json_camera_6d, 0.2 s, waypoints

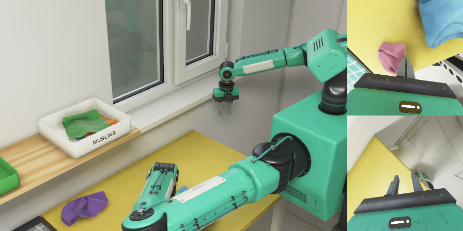R 236 -15 1988, 0 87 49, 98 -10 18, 34. L -27 364 1425, 0 87 49, 99 -6 10, 2. Base. Camera 1907, 0 -87 -49
{"right": {"position": [0.236, -0.015, 1.988], "rotation": [-0.207, -0.481, 0.852, 0.978, -0.101, 0.181], "gripper": 0.034}, "left": {"position": [-0.027, 0.364, 1.425], "rotation": [-0.122, -0.486, 0.866, 0.993, -0.064, 0.104], "gripper": 0.002}, "base": [0.000, 0.000, 0.000]}

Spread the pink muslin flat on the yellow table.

{"right": {"position": [0.236, -0.015, 1.988], "rotation": [-0.208, -0.481, 0.852, 0.978, -0.101, 0.181], "gripper": 0.034}, "left": {"position": [-0.040, 0.336, 1.413], "rotation": [-0.129, -0.479, 0.868, 0.992, -0.062, 0.113], "gripper": 0.000}, "base": [0.000, 0.000, 0.000]}
